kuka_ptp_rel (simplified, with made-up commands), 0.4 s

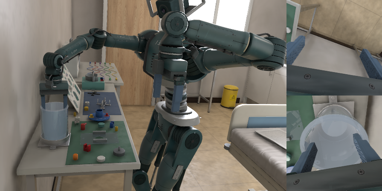R joints 97 -6 -119 48 -64 74 -42, 564 23 144, 0 0 -100, 100 0 0, 73. L joints 49 110 -32 115 -70 101 -166, 279 472 327, 1 1 -100, -1 100 1, 110. Torso joints 473. Base. Camera 591 1067 544, -36 -88 -30, -93 35 8

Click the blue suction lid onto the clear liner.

R: PTP_REL {A1 0.01, A2 0.06, A3 0.12, A4 -0.05, A5 0.11, A6 0.18, A7 -0.05}
R: GRIP(58.9)
L: PTP_REL {A1 -0.04, A2 -0.05, A3 0.04, A4 -0.01, A5 -0.03, A6 0.02, A7 0.04}
